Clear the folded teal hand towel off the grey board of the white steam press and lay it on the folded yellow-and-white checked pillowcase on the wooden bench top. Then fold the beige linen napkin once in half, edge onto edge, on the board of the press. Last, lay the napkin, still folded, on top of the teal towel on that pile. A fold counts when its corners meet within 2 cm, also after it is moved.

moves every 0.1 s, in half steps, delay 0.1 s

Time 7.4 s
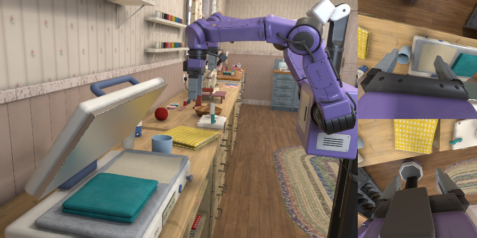C515 R544537637500600500524500597094e626498632 L517553521500600500476500403094e593498485

hold
L490510473499514502500
L475528429498538503500
L459546386497560505500
L447558359496572507500
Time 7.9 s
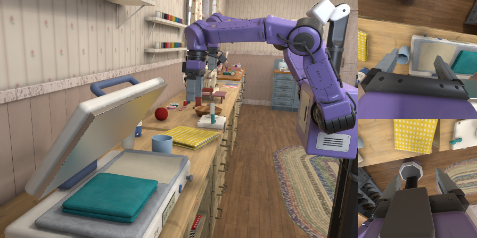C515 R544537638500600500524500597094e626498632 L515555514499600499463499407094e592500480

L443562347496578507500e477554395
L443562347495578509500e479562396
L445560348495580509500e479570399
L444560349495580509500e483574408
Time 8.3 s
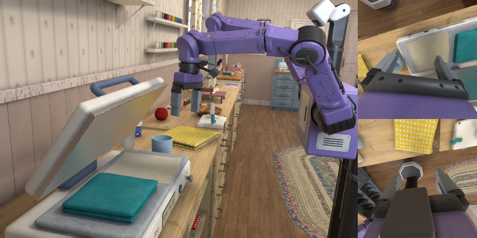C515 R543537637500600500524500597094e626498632 L507564494495600499433496426094e589505468

L444560349495580509500e482576417
L444562349495578509500e482578429
L444562352495574509500e481576442
L446562358495570509500e477574456
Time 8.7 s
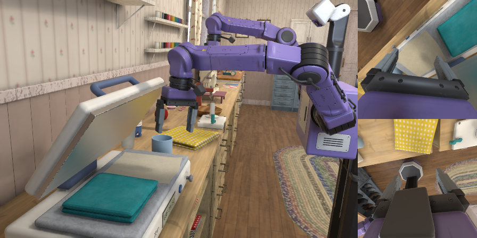C515 R544537637500600500524500597094e626498632 L499573472491600500409492459094e586517455

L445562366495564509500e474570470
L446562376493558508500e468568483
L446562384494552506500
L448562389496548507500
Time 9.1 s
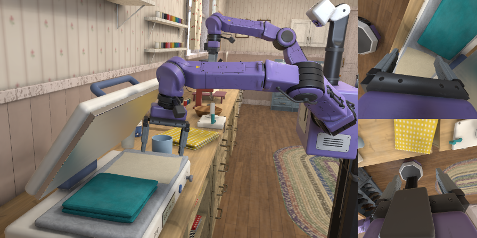C515 R544537637500600500524500597094e626498632 L491582452488599501401488492094e582528449

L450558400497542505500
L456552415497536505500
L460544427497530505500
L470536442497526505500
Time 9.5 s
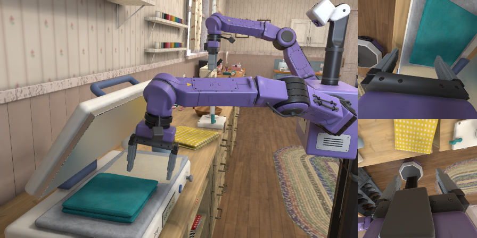C515 R544537637500600500524500597094e626498632 L483592435486599503402486516094e572540454

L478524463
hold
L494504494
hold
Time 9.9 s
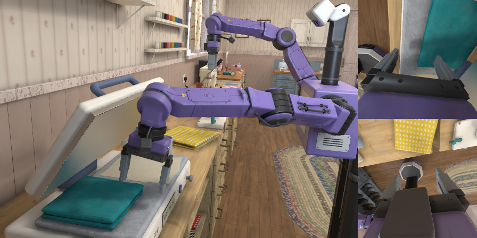C515 R543537637500600500524500597094e626498632 L481595430485599504404484523094e567547459

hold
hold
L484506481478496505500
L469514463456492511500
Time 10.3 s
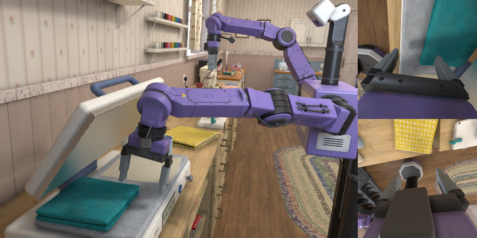C515 R544537637500600500524500597094e626498632 L480595430484599502404484523094e567547460

L457524451442492514500
L456530450440492515500
L458538461451494512500
L466542470466496510500
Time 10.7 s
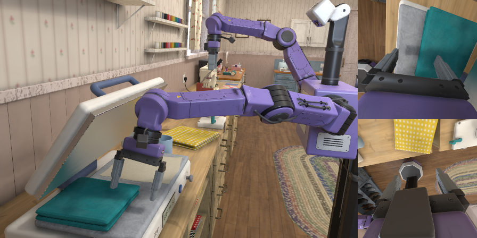C515 R544537637500600500524500597094e626498632 L474599423478594473404485524094e567545460

L497538477494500510500
L529532483521504512500
L556528485542510519500
L567526489553514528480
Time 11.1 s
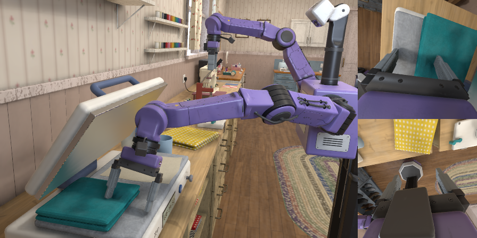C515 R543537638500600500524500597094e626498632 L474603420474592472405480524094e568545458

L568528492557516537500
L566532495554516542474e649560361
L559520498547514547500e650596378
L559514503538512546466e648634402
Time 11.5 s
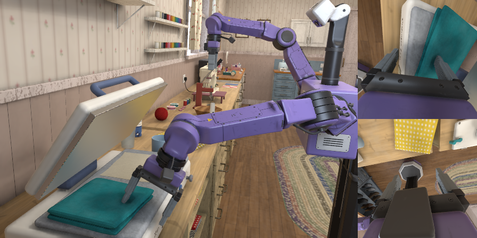C515 R543537637500600500524500597094e626498632 L484607418456590501413457522094e587544438

L559508507528510547500e641670433
L554506507520506545460e625674463
L535496505513502533469e581628486
L510484499506500520460
